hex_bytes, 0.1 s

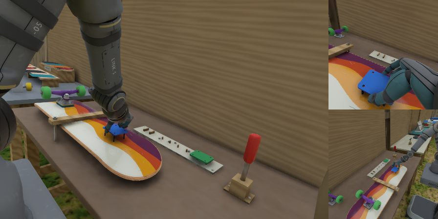R -130 269 619, -39 84 37, 68 -1 74, 36, tips 13 5 104, 13 70 105, 5 37 55. Base. Camera 377, 4 28 96, 99 -14 0

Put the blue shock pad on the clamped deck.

800800800800800800BF3800800800800800800800800800800800800
